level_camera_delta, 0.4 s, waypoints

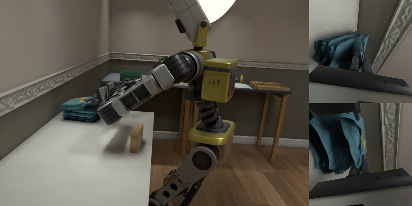R -312 370 1392, -94 35 -2, -34 -94 -1, 8. L -325 369 1284, -90 34 26, -33 -94 10, 9. Base. Camera 1255, 2 27 96, 100 -6 0

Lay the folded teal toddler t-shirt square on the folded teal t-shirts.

R502501500500500501496 L502502500500500500496 B500500500
